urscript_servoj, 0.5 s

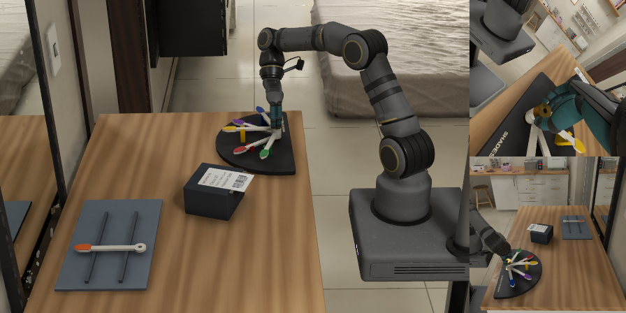R joints 59 32 14 76 19 99 -134, 360 -249 908, 0 1 -100, 5 100 1, 24, tips 13 21 104, 20 57 105, 5 57 105. Torso joints 431. Base. Camera 398 1547 1852, 4 -86 -50, -100 -2 -3
servoj([1.0309, 0.5578, 0.2492, 1.3348, 0.3367, 1.7192, -2.3362])
rq_move(180)
set_thumb([0.013, 0.021, 0.104])
set_index([0.020, 0.057, 0.105])
set_middle([0.005, 0.057, 0.105])
set_torso([0.431])
set_base([0.000, 0.000, 0.0000])

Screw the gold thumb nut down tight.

servoj([1.0949, 0.2197, 0.1433, 1.8005, 0.6672, 1.1881, -1.8142])
rq_move(226)
set_thumb([0.013, 0.029, 0.103])
set_index([0.020, 0.053, 0.104])
set_middle([0.006, 0.054, 0.104])
set_base([0.000, 0.000, 0.0001])
